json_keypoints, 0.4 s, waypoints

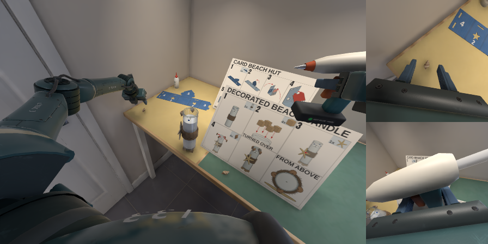R 538 -150 397, 88 24 -42, 26 -96 1, 56. L 619 562 69, 46 18 -87, 39 -92 2, 51. Base. Camera 104 36 567, 65 32 -69, 44 -90 0
{"right": {"points": [433.0, -178.5, 447.1, 528.1, -113.6, 396.4, 548.0, -186.7, 396.8]}, "left": {"points": [564.0, 540.8, 173.7, 633.2, 529.5, 69.9, 605.3, 594.9, 68.6]}, "base": [0.0, 0.0, 0.000]}

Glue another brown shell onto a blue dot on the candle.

{"right": {"points": [432.5, -178.5, 448.1, 528.1, -114.9, 397.5, 547.3, -185.3, 397.8]}, "left": {"points": [560.6, 538.1, 144.5, 632.4, 529.7, 42.4, 605.3, 595.4, 42.6]}, "base": [0.3, 0.3, 0.001]}
